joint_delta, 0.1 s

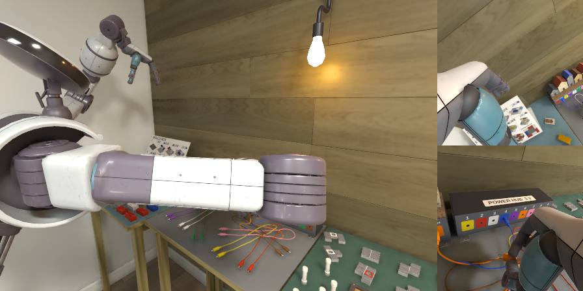R joints 116 60 -112 121 -142 73 -55, 695 -269 56, 18 23 -96, 73 -69 -2, 0, tips 24 45 133, 27 69 135, 9 56 78. L joints 139 54 -56 111 92 -115 55, 543 251 647, 0 0 -100, -100 0 0, 119, tips 21 14 152, 30 -130 154, 6 -130 154. Torso joints 463. Base. Camera -18 -770 570, 71 67 -22, 69 -73 -2

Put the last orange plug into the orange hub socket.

R487464515429550619638501t502514493i502487493m500499500 L501499500499500499500500 B500500500
